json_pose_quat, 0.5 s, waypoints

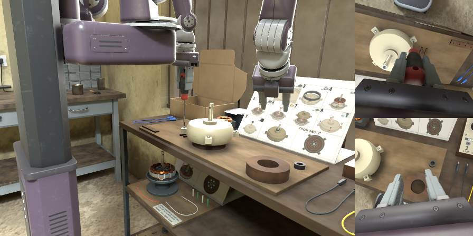R 388 -293 221, 58 28 -76, 45 -89 2, 46. L 352 64 234, 0 1 -100, -5 100 1, 31. Base. Camera -242 -705 352, 57 78 -24, 81 -59 1
{"right": {"position": [0.388, -0.293, 0.221], "rotation": [0.073, -0.912, -0.219, -0.338], "gripper": 0.046}, "left": {"position": [0.352, 0.064, 0.234], "rotation": [0.002, 0.025, -1.000, -0.004], "gripper": 0.031}, "base": [0.000, 0.000, 0.000]}

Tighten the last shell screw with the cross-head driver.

{"left": {"position": [0.353, 0.061, 0.235], "rotation": [0.003, 0.578, -0.816, -0.006], "gripper": 0.022}}
